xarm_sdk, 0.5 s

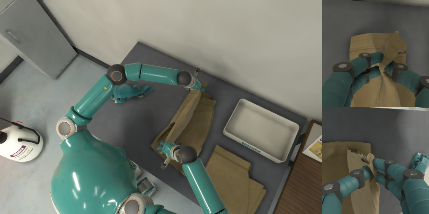R 318 -113 211, -13 52 -84, -19 82 54, 0, tips 0 -12 145, 12 3 146, -12 3 146. L 705 10 135, 45 -5 -89, 17 -98 14, 0, tips 0 21 143, 12 4 145, -12 3 143. Base. Camera 248 -315 1170, 20 34 -92, 72 -69 -10
right.set_servo_cartesian([318.1, -113.5, 210.6, 147.3, -0.5, -166.5])
right.set_gripper_position(0)
right.move_thumb(0.0, -12.4, 144.6)
right.move_index(11.5, 2.8, 145.9)
right.move_middle(-11.5, 3.1, 146.2)
left.set_servo_cartesian([705.5, 10.1, 134.7, 171.2, -25.4, 13.7])
left.set_gripper_position(0)
left.move_thumb(0.0, 20.6, 143.0)
left.move_index(11.5, 4.0, 144.6)
left.move_middle(-11.5, 3.4, 143.3)
base.move(0.0, 0.0, 0.0)

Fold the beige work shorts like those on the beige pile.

right.set_servo_cartesian([302.9, -45.3, 227.1, 146.1, -0.7, -166.5])
right.move_thumb(0.0, 17.2, 126.7)
right.move_index(11.5, -19.1, 132.6)
right.move_middle(-11.5, -19.4, 132.9)
left.set_servo_cartesian([694.1, 59.2, 137.3, 173.1, -24.6, 14.1])
left.move_thumb(0.0, -4.4, 131.2)
left.move_index(11.5, 23.0, 132.3)
left.move_middle(-11.5, 19.9, 133.1)
base.move(0.0, 0.1, 0.0)
